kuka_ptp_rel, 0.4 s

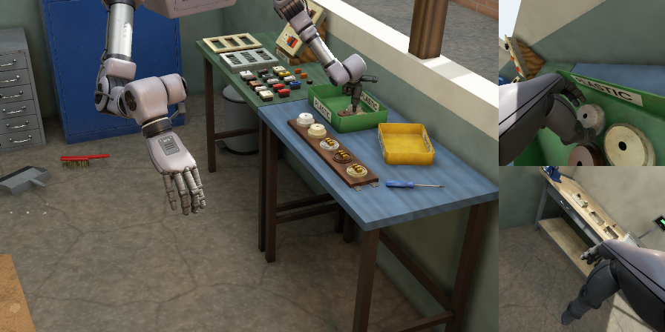R joints 25 25 93 25 -81 1, 592 -425 1087, 0 0 -100, 100 0 0, 96, tips 15 -12 123, 26 105 124, 5 106 125, -16 106 122, -40 102 103. L joints -31 41 72 15 -68 135, 79 676 797, 0 0 -100, 65 -76 0, 54, tips 15 -12 124, 24 -81 125, 5 -81 125, -12 -43 56, -28 -40 51. Torso joints 607. Base. Camera 1579 -1010 1820, -68 53 -50, 62 79 0

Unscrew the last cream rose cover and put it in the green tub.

R: PTP_REL {A1 0.06, A2 0.01, A3 -0.05, A4 0.01, A5 0.00, A6 -0.03}
L: PTP_REL {A1 -12.24, A2 10.75, A3 14.32, A4 9.03, A5 -3.14, A6 9.09}
L: GRIP(61.3)
L: SET_ring({ring_x 0.2, ring_y 1.2, ring_z 6.6})
L: SET_little({little_x 0.2, little_y 0.9, little_z 5.0})
